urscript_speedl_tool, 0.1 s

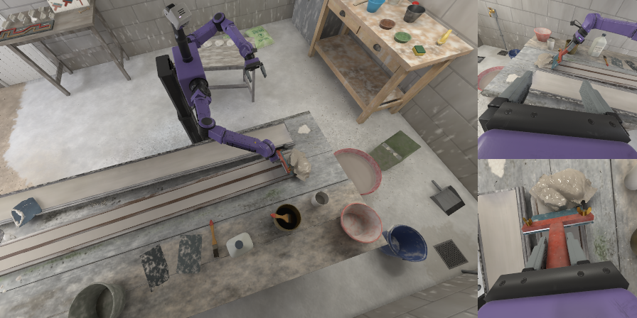R 179 1048 503, 40 90 16, 34 1 -94, 37. L 77 878 1005, 34 34 -88, -93 0 -36, 94. Base. Camera 2030, -5 90 43, 100 5 0

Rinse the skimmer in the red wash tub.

speedl(in_tool([0.047, -0.038, -0.185, -0.06, -0.32, 0.07]), a=5) # right
rq_move(254) # right
speedl(in_tool([0.000, 0.000, 0.000, 0.00, 0.00, 0.00]), a=5) # left
rq_move(0) # left
set_base([0.000, 0.000, 0.00])
